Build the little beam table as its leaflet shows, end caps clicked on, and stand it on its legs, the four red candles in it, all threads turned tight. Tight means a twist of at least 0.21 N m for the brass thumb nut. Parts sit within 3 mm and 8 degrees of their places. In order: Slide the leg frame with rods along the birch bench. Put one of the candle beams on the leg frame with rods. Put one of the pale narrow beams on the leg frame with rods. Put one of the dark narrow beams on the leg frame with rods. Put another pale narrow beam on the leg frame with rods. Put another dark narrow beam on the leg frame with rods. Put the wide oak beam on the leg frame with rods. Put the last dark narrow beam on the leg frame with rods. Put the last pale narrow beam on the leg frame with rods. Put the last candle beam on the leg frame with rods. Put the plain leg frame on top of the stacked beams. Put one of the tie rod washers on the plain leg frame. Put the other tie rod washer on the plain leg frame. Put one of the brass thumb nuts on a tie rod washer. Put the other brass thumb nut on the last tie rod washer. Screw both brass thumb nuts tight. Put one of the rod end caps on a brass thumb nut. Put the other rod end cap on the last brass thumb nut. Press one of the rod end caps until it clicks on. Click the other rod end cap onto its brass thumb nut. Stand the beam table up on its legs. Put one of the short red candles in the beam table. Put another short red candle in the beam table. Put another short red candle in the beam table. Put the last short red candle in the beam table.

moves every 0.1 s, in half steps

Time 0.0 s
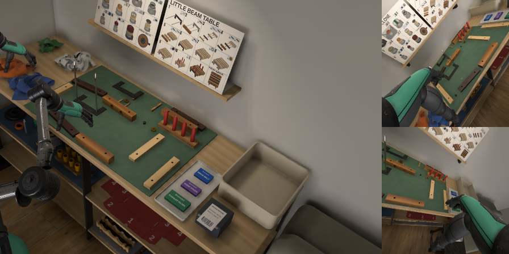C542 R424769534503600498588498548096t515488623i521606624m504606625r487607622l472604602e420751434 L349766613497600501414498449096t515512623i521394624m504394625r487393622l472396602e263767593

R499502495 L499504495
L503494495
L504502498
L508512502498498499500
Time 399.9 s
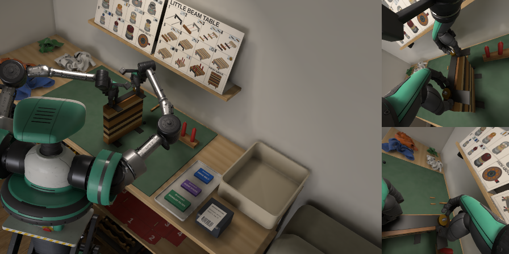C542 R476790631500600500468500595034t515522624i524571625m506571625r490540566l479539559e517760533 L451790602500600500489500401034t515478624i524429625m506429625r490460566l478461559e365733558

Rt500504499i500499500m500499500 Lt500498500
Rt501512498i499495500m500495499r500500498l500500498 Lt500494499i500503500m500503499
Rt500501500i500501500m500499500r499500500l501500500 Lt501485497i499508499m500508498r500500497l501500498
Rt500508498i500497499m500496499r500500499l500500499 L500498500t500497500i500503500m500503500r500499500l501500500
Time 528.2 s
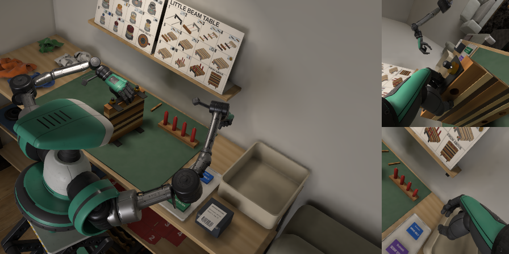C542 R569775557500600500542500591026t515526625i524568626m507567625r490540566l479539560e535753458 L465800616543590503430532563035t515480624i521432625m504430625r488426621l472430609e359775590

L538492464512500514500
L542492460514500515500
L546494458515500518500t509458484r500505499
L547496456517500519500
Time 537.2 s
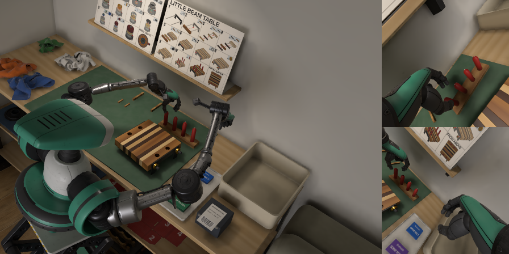C542 R569775556500600500542500591026t515526625i524568626m507567625r490540566l479539560e535753458 L519817631501600500413501450040t515480625i524426625m507426625r490460566l478461560e417781597

L481510540
L488506521
hold
hold
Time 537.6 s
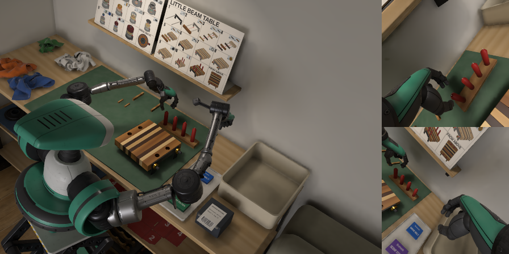C542 R569775556500600500542500591026t515526625i524568626m507567625r490540566l479539560e535753458 L517819637501600501413501451040t515480624i524426625m507426625r490460566l478461560e416782598

hold
L499512497
L497524498499500502500
L497538498
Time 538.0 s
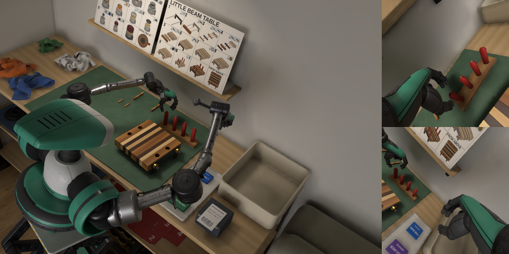C542 R569775556500600500542500591026t515526625i524568626m507567625r490540566l479539560e535753458 L516822636500600500413500451040t515480624i524426625m507426625r490460566l478461560e415783598

L498542499
L498546499
L500544500
L500532500
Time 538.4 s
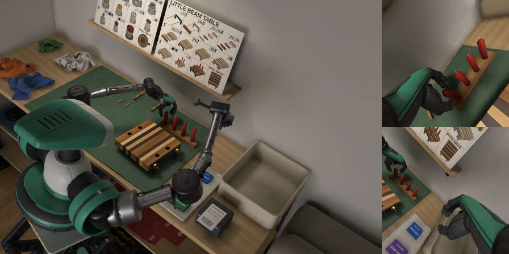C542 R569775556500600500542500591026t515526625i524568626m507567625r490540566l479539560e535753458 L516831636500600500413500451040t515480624i524426625m507426625r490460566l478461560e415787597

L500522500
hold
hold
hold
Lt500495500i500505500m500505500
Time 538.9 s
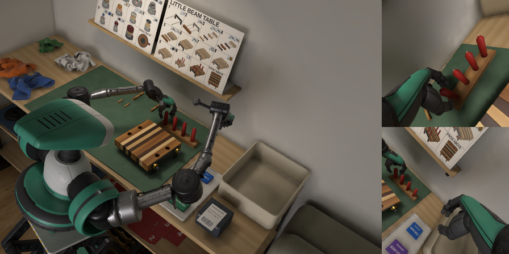C542 R569775556500600500542500591026t515526625i524568626m507567625r490540566l479539560e535753458 L516833636500600500413500451040t515480624i524426625m507426625r490460566l478461560e415788597

hold
Lt500495500i500505500m500505500
Lt500496500i500505500m500506500
Lt500496500i500505500m500505500
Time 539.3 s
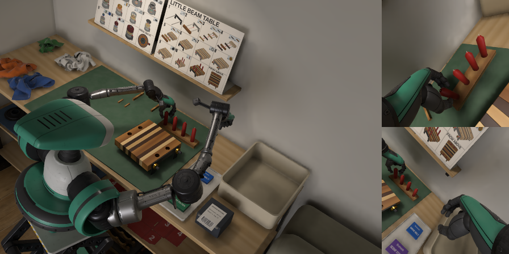C542 R569775556500600500542500591026t515526625i524568626m507567625r490540566l479539560e535753458 L516833636500600500413500451027t515474624i524432625m507433626r490460566l478461560e415788597

Lt500496500i500505500m500506500
Lt500496500i500505500m500506500
Lt500496500i500505500m500506500
Lt500496500i500505500m500506500
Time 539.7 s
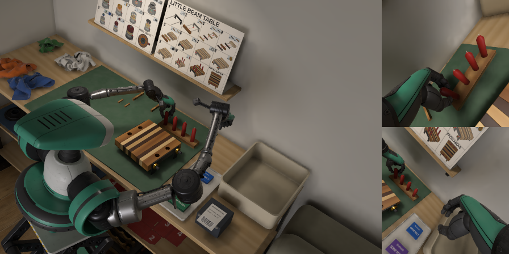C542 R569775556500600500542500591026t515526625i524568626m507567625r490540566l479539560e535753458 L516833636500600500413500451017t515471625i524439626m507440626r490460566l478461560e415788597

Lt500501500i500505500m500501500
Lt500495498i499502499m500503498
Lt501487496i499504498m499506497r500500498l501500498
Lt502480494i499506497m499508496r500500497
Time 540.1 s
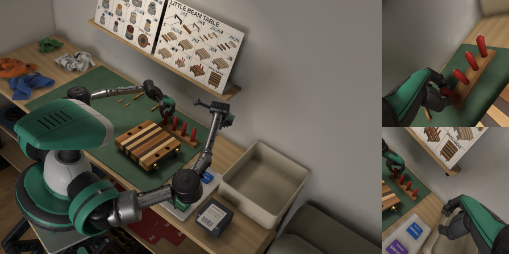C542 R569775556500600500542500591026t515526625i524568626m507567625r490540566l479539560e535753458 L516833636500600500413500451014t515469624i524440625m506441625r490460565l479461559e415788597

Lt501485496i499505498m499506497l501500497
Lt501487496i499506498m500507497r500500497l501500497
L500494500r500500497
L500488500l500500498
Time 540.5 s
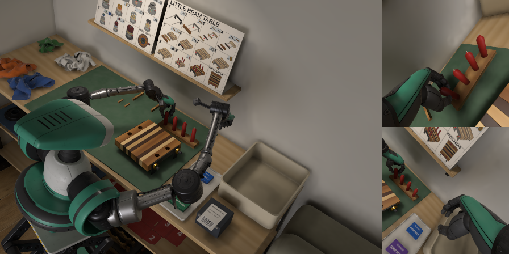C542 R569775556500600500542500591026t515526625i524568626m507567625r490540566l479539560e535753458 L516832636500600500413500451013t516468624i524440625m506441625r490460561l479461555e415788597

L501480498r500500497l500500498
L499474497
L498468499r500499497l500499498
L498464499e501480503
